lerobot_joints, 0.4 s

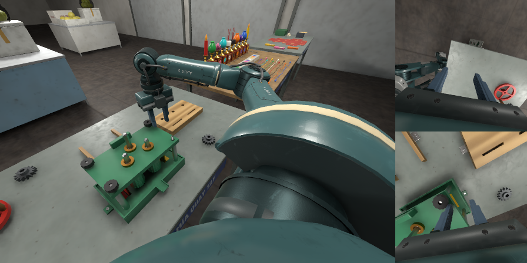R joints 78 64 -70 99 -93 101 -131, 453 -354 967, -1 0 -100, -26 -96 1, 40. L joints 89 88 -60 124 107 -115 -49, 298 380 1077, 0 1 -100, 100 2 0, 60. Torso joints 372. Base. Head -54 41. Camera 78 -69 1308, 44 -61 -66, -81 -58 0
{"right_j1.pos": 78.3, "right_j2.pos": 64.4, "right_j3.pos": -69.8, "right_j4.pos": 99.4, "right_j5.pos": -93.1, "right_j6.pos": 101.0, "right_j7.pos": -130.9, "right_grip.pos": 36, "left_j1.pos": 89.4, "left_j2.pos": 87.7, "left_j3.pos": -59.9, "left_j4.pos": 123.9, "left_j5.pos": 107.1, "left_j6.pos": -114.8, "left_j7.pos": -49.0, "left_grip.pos": 55, "t1.pos": 372.0, "forward.pos": 0.0, "left.pos": 0.0, "turn_left.pos": 0.0, "pan.pos": -54.4, "tilt.pos": 41.2}

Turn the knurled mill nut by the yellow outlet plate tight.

{"right_j1.pos": 79.0, "right_j2.pos": 58.4, "right_j3.pos": -70.1, "right_j4.pos": 95.0, "right_j5.pos": -94.2, "right_j6.pos": 101.4, "right_j7.pos": -129.7, "right_grip.pos": 37, "left_j1.pos": 89.4, "left_j2.pos": 87.6, "left_j3.pos": -59.9, "left_j4.pos": 124.0, "left_j5.pos": 107.1, "left_j6.pos": -114.8, "left_j7.pos": -48.8, "left_grip.pos": 55, "t1.pos": 372.0, "forward.pos": -0.1, "left.pos": 0.2, "turn_left.pos": 0.0, "pan.pos": -54.3, "tilt.pos": 41.2}
